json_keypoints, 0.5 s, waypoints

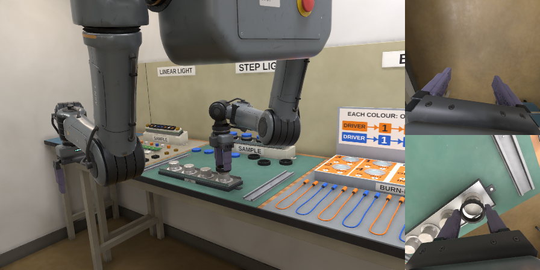R 421 -303 82, 0 0 -100, -97 26 0, 56. L 500 199 132, 0 0 -100, 0 100 0, 94. Base. Camera -436 466 450, 77 -61 -21, -63 -77 -6
{"right": {"points": [421.2, -302.9, 201.6, 457.8, -312.9, 81.5, 384.2, -293.3, 81.6]}, "left": {"points": [499.9, 199.4, 252.1, 499.9, 256.5, 132.1, 499.9, 142.5, 132.1]}, "base": [0.0, 0.0, 0.000]}

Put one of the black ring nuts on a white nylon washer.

{"right": {"points": [420.5, -303.3, 185.5, 454.5, -312.6, 65.5, 386.0, -294.4, 65.6]}, "left": {"points": [499.9, 199.5, 252.1, 499.9, 256.6, 132.2, 499.9, 142.6, 132.1]}, "base": [0.0, -0.1, 0.000]}
